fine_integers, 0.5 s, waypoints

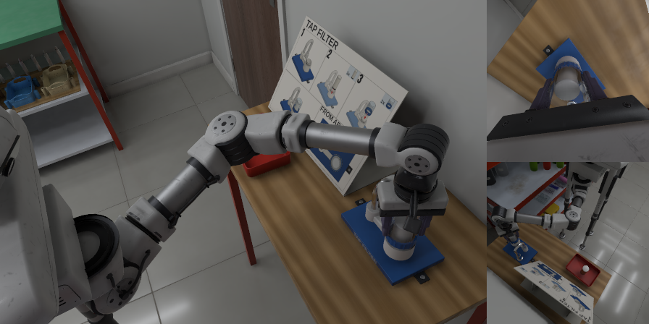R 793 -166 120, 0 0 -100, -86 51 0, 56. Camera 394 -480 840, 21 66 -72, 89 -44 -14
79303,-16643,12029,15557,-27252,-5,5647

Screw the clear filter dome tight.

79349,-16546,12008,-1503,-31466,41,4679
